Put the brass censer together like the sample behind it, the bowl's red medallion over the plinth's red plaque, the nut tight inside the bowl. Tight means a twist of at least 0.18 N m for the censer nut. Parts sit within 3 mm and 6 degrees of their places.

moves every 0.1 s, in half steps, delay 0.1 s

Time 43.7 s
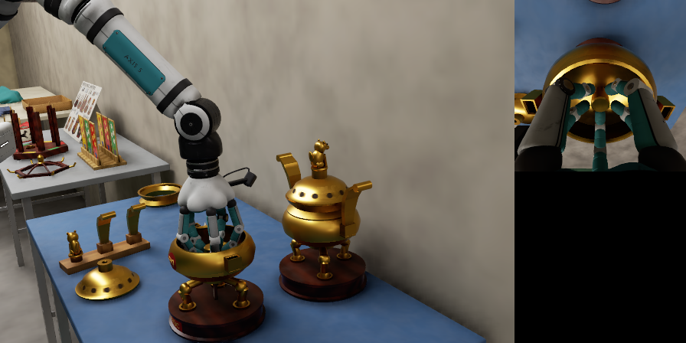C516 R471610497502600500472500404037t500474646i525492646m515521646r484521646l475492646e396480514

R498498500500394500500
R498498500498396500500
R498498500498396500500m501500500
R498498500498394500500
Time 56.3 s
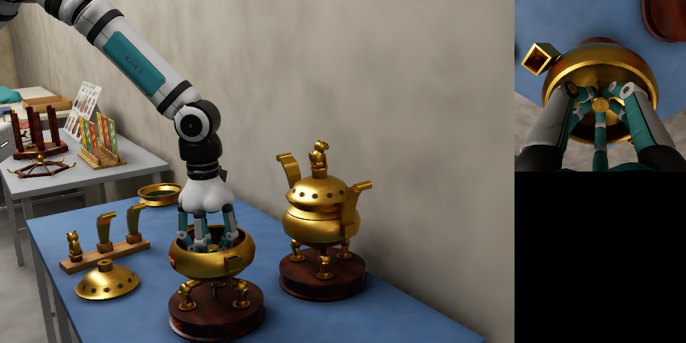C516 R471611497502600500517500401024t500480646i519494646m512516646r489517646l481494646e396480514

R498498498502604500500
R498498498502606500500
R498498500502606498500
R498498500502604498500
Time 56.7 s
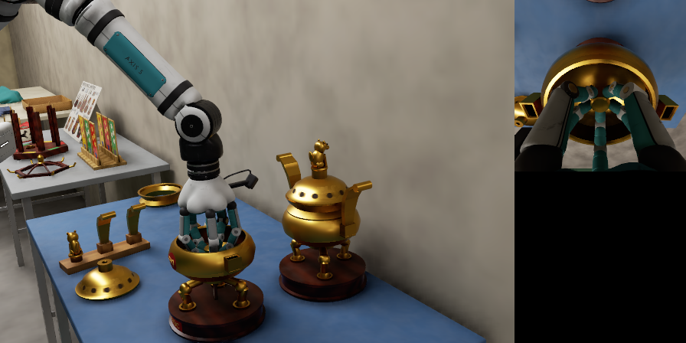C516 R471611497501600500441501419024t500480646i519494646m512516646r488516646l481494646e396480514

R498498500502604500500
R498498500502604500500
R498498500502596500500
R498498500500560500500
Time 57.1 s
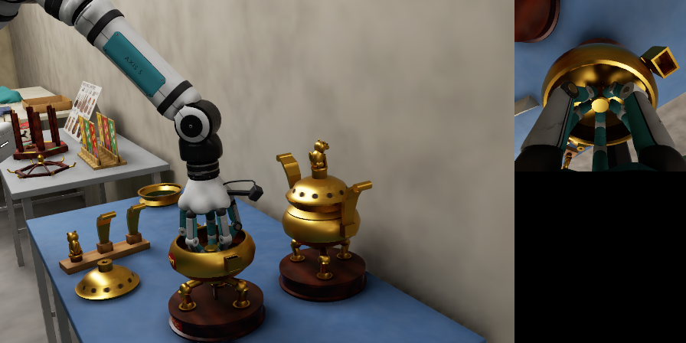C516 R471611497502600500403502476024t500480646i519494646m512516646r488516646l481494646e396480514

R498498500500522500500
Rt500510495i486506492m492487493r508489493l514503493
Rt500508496i488505493m494490494r506492494l511503494
Rt500506497i491504495m495492496r505494496l509502496
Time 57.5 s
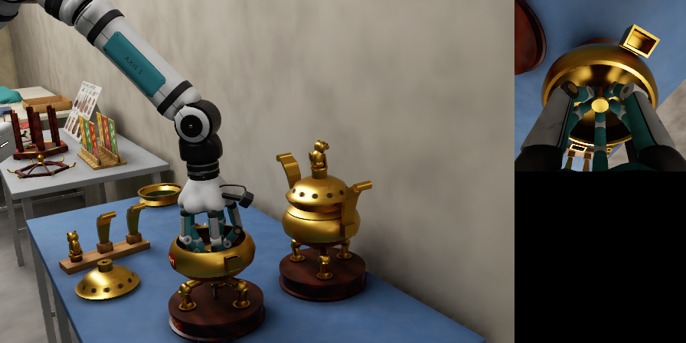C516 R471611497502600500400502503025t500479646i520494646m512516646r488517646l480493646e396480514

Rt500502499i497501499m498497499r502498499l503501499
R498498500500496500500t500500499i500499500m500500499r500499500l501500500
R498498500500490500500t500499500m500501500r499500500l500500499
R498498500500480500500i500500499l499500500
R498498498498448498500t500499500i501500500m501500500r500501500
R500498498498414498500t500497500i502499500m502502500r499503500l497499500
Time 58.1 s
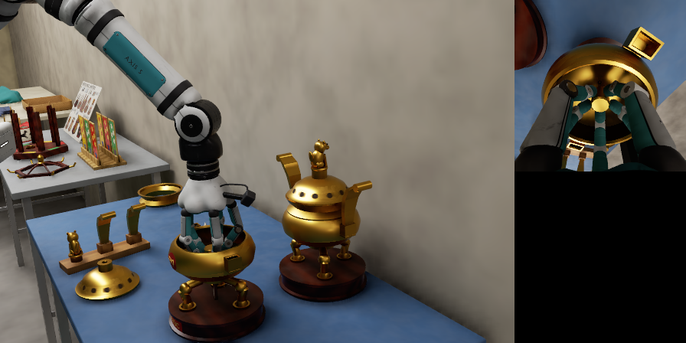C516 R471611497502600500401502489028t500478646i521493647m513518647r487517646l479493647e396480514

R498498500498398500500t500496499i503499499m503503499r498504499l496499499
R498498500498394500500t500498500i503499500
R498498500498394500500t500499500i503499500m501502500r499501500
R498498500498396500500t500499501r499501501l499500501
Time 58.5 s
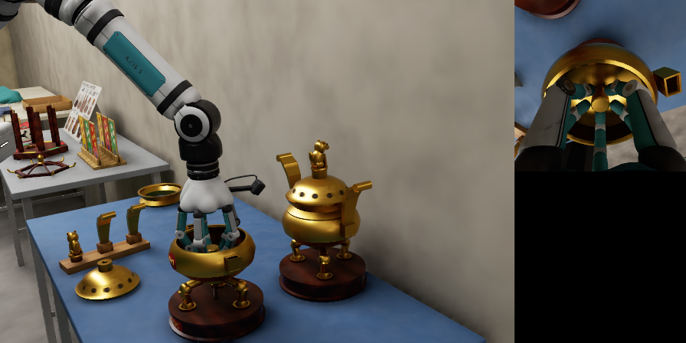C516 R471611497502600500429501430035t500474646i523492646m515520646r485521645l476492646e396480514

R498498500498396500500l499500501
R498498498498394500500
R498498498498394500500
R498498500500394500500
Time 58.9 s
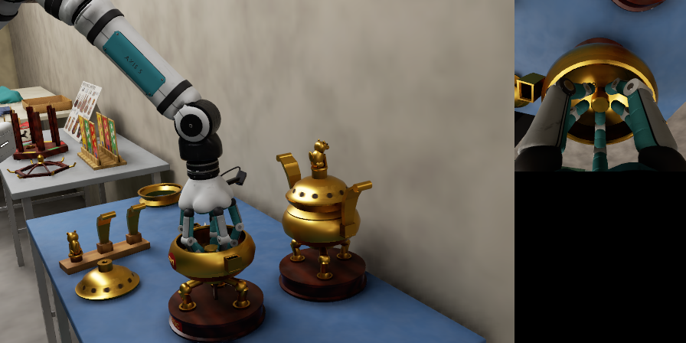C516 R471611497502600500511499401037t500473647i525492647m515521646r484522646l475492647e396480514

R498498500500396500500
R498500498498396500500
R498500498498394500500m500501500
R498498500498394500500
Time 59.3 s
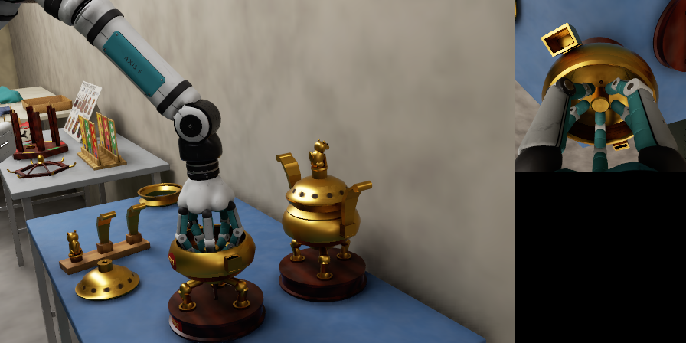C516 R471611497502600500579499439037t500473647i525492647m515521646r484522646l475492647e396480514

R498498500498396500500
R498498500498396498500
R498498500498394498500
R498496500498394500500
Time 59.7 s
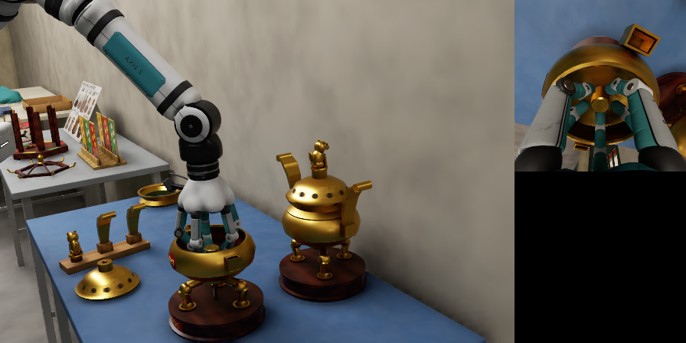C516 R471611497502600500600498504038t500473647i525492647m515522646r484522646l475492647e396480514

R498498500498394500500
R498498498498396500500
R498498498498396500500
R500498500498394500500
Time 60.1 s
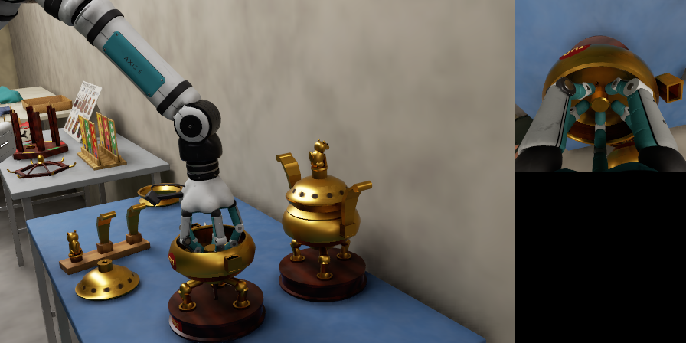C516 R471611497502600500566499575038t500473647i525492647m515522646r484522646l475492647e396480514

R498500500498394498500
R498498500498396498500
R498498500498396500500
R498498500498394500500
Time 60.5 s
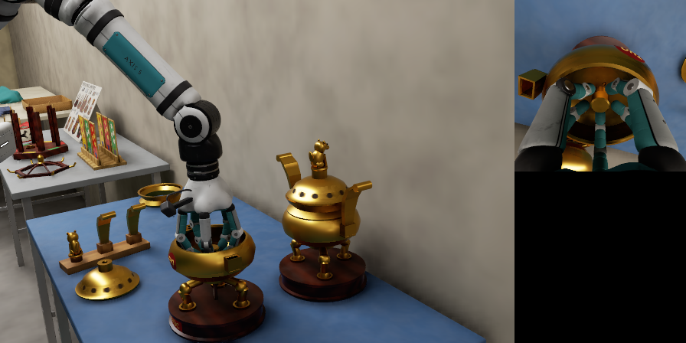C516 R471611497502600500492500600038t500473647i525492647m515522646r484522646l475492647e396480514

R498498498498394500500
R498498498498402498500
R498498500498440498500
R498498500500480500500
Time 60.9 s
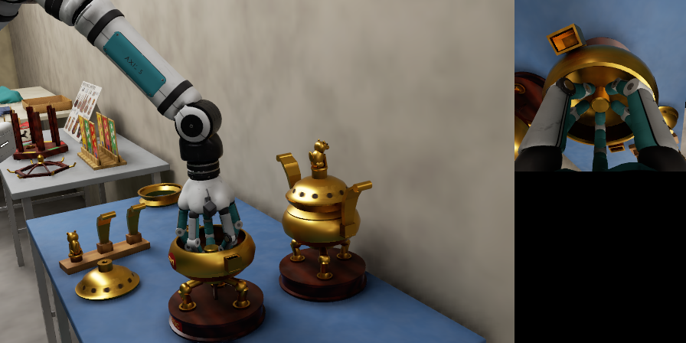C516 R471611497502600500424501565038t500473647i525492647m515522646r484522646l475492647e396480514

hold
hold
R498498500500502500500t500502500i498501500m500499500r501499500l502501500
R498498500500506500500t500505500i495502500m498496500r503497500l505502500
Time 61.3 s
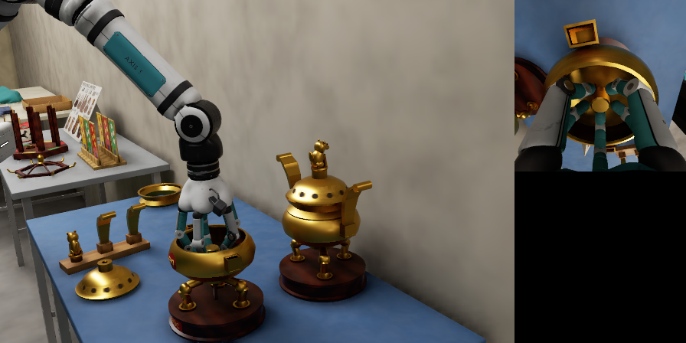C516 R471611497502600500419501558038t500473647i525492647m515522646r484522646l475492647e396480514

R498498500500514500500t500505500m496494500
R498498498500528500500t500505500i495502500m498497500r502496500l505502500
R498498500500560500500t500505500i495502500m497496500r502496500l505502500
R498498500502588500500t500501500i498501500m500501500r502496500l501500500
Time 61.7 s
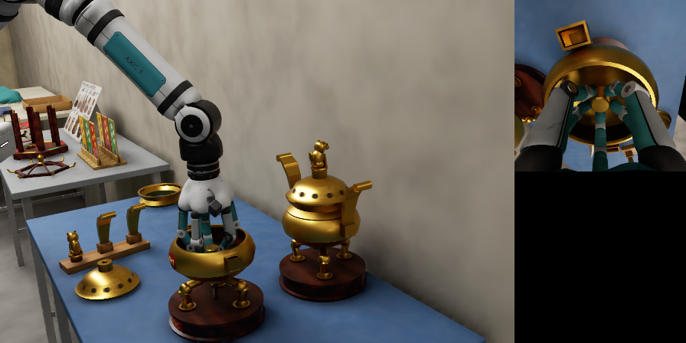C516 R471611497501600500426501567029t500478647i521493647m513518647r487519646l479493647e396480514

R498498500502602500500t500504498i495502497m497496498r503497498l506501497
R498500500502604500500t500509495i488504493m492490494r506492494l512503493
R498498500502604500500t500513492i482506489m489485490r510486490l518505489
R498498500502604500500t500513493i482507489
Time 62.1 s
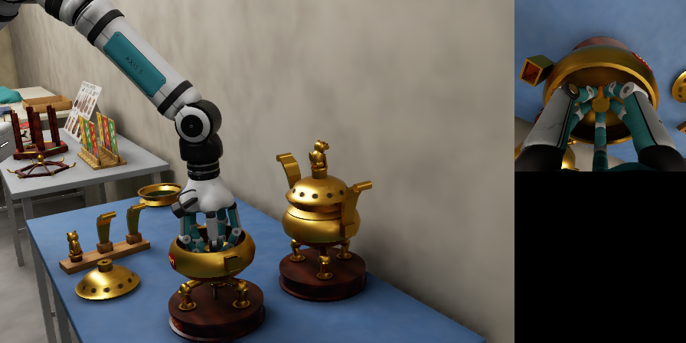C516 R471611497502600500499500600025t500480647i519493646m513517646r488517646l481494646e396480514

R498496500502604500500i483507490
R498496500502604500500t500512494l517504491
R498496500502604500500
R498496500502606500500
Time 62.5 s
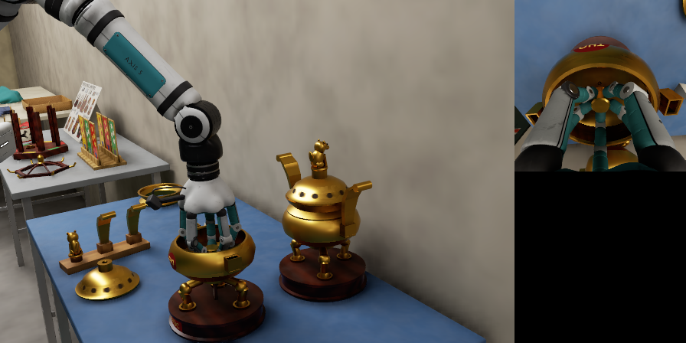C516 R471611497502600500563499577024t500481646i519494646m512517646r488517646l481495646e396480514

R500496500502606500500
R500496500502604500500
R500496500502604500500
R500496500502604498500
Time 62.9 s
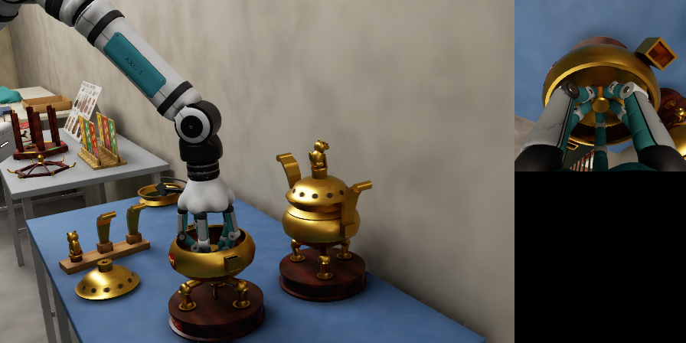C516 R471611497501600500600499499024t500480646i519493646m512517646r488517646l481494646e396480514

R500496500502604498500
R500496500502604500500
R500496500502604500500
R500496500502604498500
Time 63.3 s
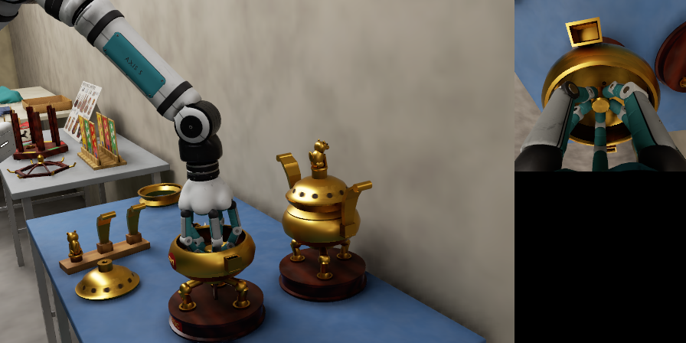C516 R471612497501600500576499435024t500480646i519493646m512517646r488517646l481494646e396480514

R500496498502604498500
R500496498502604500500
R500496498502606500500
R498496498502606498500
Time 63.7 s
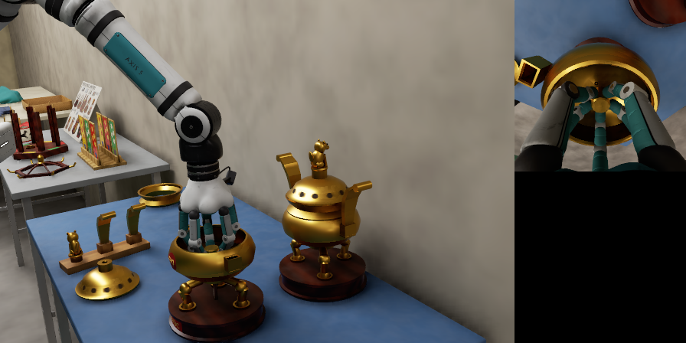C516 R471612497501600500507500400024t500480646i519494646m512517646r488517646l481494646e396481514

R498496498502604498500
R498496498502604500500
R498496498502604500500
R498496498502604500500
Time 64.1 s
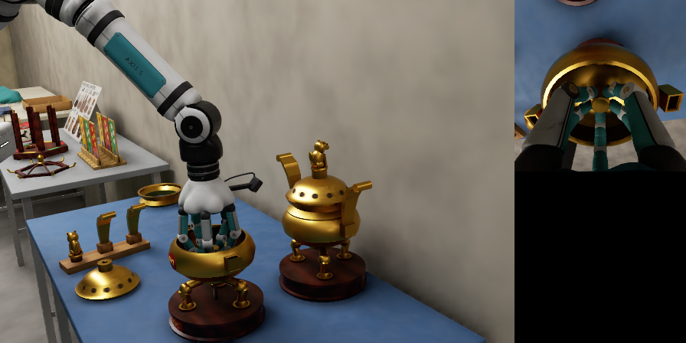C516 R471612497501600500426501432024t500480646i519493646m512517646r488517646l481494646e396480514

R498496498502604500500
R498496498500598500500
R498496500500560500500
R498496500500520498500
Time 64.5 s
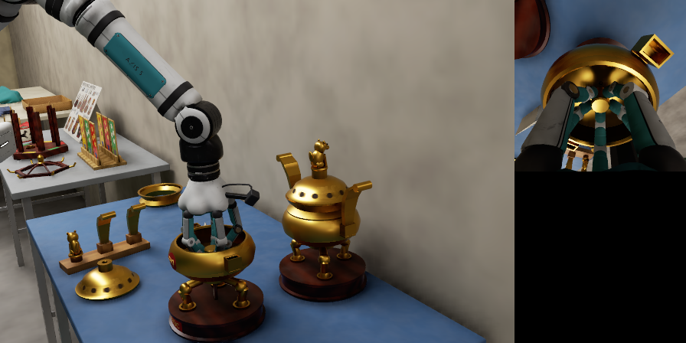C516 R471612497501600500400501499024t500480646i519494646m512517646r488517646l481494646e396481514

Ri483508490l517503491
hold
R498496498500500500500
hold
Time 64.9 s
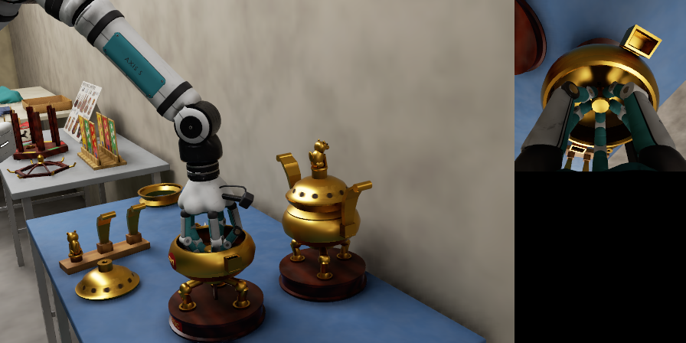C516 R471612497502600500400502502024t500480646i519494646m512517646r488517646l481494646e396480514

Rt500506497i491504496m495493496r505493496l509502496
R498496500500498500500t500500501i500500501m500499500r501500500l501500500
R498496500500494500500t500499500i501500500m501500500r500501500l499500500
R498498498500488500500m500501500
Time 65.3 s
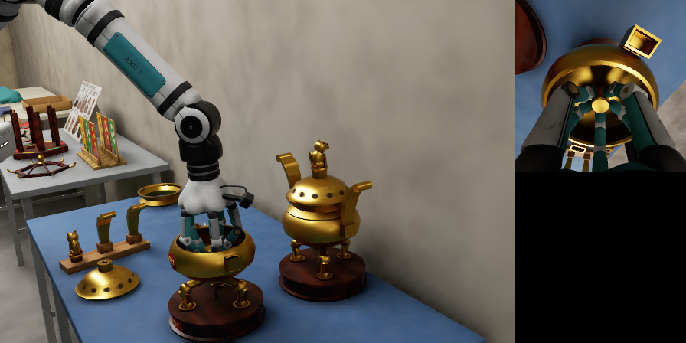C516 R471611497502600500400502501027t500479647i520493647m513518646r487517646l480494647e396480514

R498498498498466500500t500499499i500500499m500500499r500500499l500500499
R498498500498428500500i501499499m501501499r500501499l499500499
R498498500498404500500t500496499i504498499m503503499r498503499l496499499
R498500500498396500500i504499500m503503500r498504500
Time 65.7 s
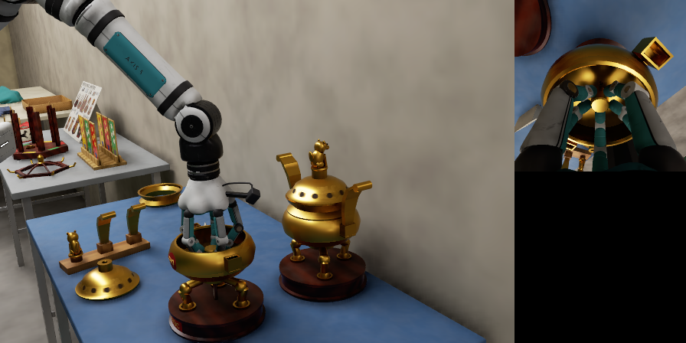C516 R471611497502600500404501472029t500478646i521493646m513518646r487518646l479493646e396480514

R498500500500394500500t500497500i503499500m502502500r498502500
R498498500500396500500m500501501r499501501
R498498498498396498500t500499501m500501501l499500501
R498498500498394498500i501500501
